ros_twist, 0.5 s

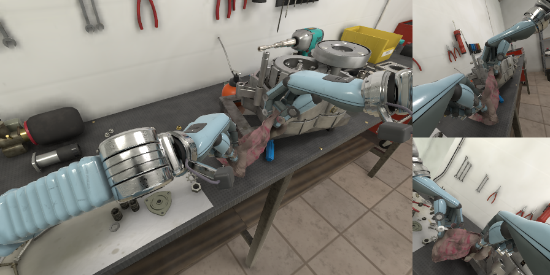R 417 -279 1092, 17 17 -97, 90 37 22, 0, tips 17 83 125, 18 94 128, 7 70 80, -10 65 58, -22 62 51. L 403 -182 1037, -11 -40 -91, -80 58 -16, 0, tips 17 -82 125, 17 -97 128, 5 -58 81, -9 -58 63, -21 -61 52. Head -19 41. Camera 126 -28 1356, 71 -24 -66, -32 -95 0

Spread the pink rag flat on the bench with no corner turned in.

right_twist: {linear: {x: 0.163, y: 0.022, z: 0.096}, angular: {x: -0.16, y: -0.20, z: -0.35}}
right_gripper: {position: 0.000}
right_thumb: {thumb_x: 0.000, thumb_y: 0.000, thumb_z: 0.000}
right_index: {index_x: 0.000, index_y: 0.000, index_z: 0.000}
right_middle: {middle_x: 0.000, middle_y: 0.000, middle_z: 0.000}
right_ring: {ring_x: 0.000, ring_y: 0.000, ring_z: 0.000}
right_little: {little_x: 0.000, little_y: 0.000, little_z: 0.000}
left_twist: {linear: {x: 0.159, y: 0.039, z: 0.138}, angular: {x: -0.14, y: -0.19, z: 0.08}}
left_gripper: {position: 0.000}
left_thumb: {thumb_x: 0.000, thumb_y: 0.000, thumb_z: 0.000}
left_index: {index_x: 0.000, index_y: 0.000, index_z: 0.000}
left_middle: {middle_x: 0.000, middle_y: 0.000, middle_z: 0.000}
left_ring: {ring_x: 0.000, ring_y: 0.000, ring_z: 0.000}
left_little: {little_x: 0.000, little_y: 0.000, little_z: 0.000}
head: {pan: 0.00, tilt: 0.00}
